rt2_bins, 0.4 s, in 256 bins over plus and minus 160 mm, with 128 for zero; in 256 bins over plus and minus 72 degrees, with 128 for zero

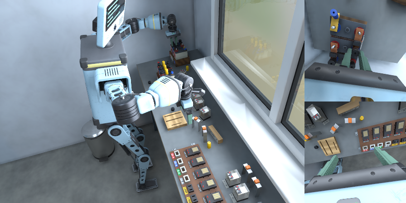R 332 -436 250, 0 1 -100, 0 -100 -1, 110. L 536 458 166, 0 0 -100, -100 3 0, 23. Base. Camera 96 -1275 1113, 7 76 -65, 96 -22 -15

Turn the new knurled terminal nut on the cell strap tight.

0 128 128 128 128 128 128 0 128 128 128 128 128 78 255 128 128 128
